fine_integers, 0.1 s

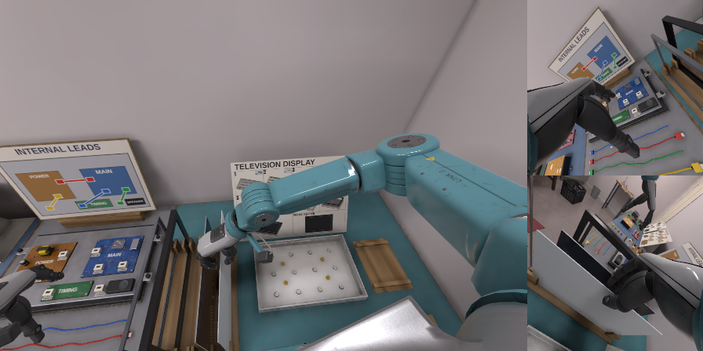R 353 -6 217, 0 0 -100, 23 97 0, 20, tips 15 29 125, 24 64 126, 7 64 125. L 375 347 246, 0 0 -100, -100 0 0, 96, tips 15 12 123, 21 -106 124, 4 -106 125. Base. Head -20 45. Camera 96 -28 752, 67 -25 -70, -35 -94 0
35344,-628,21656,-3647,-31187,7,2018,1528,2919,12464,2378,6432,12569,651,6441,12540,37481,34703,24611,22214,-22214,-3,9600,1513,1195,12311,2122,-10563,12425,412,-10616,12531,0,0,0,-3524,7811

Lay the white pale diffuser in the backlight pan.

35335,-630,20718,-3656,-31191,9,1985,1544,2915,12462,2376,6436,12567,649,6396,12534,37492,34692,24634,22214,-22215,0,9600,1512,1193,12311,2123,-10562,12426,412,-10615,12531,-6,-5,0,-3515,7812
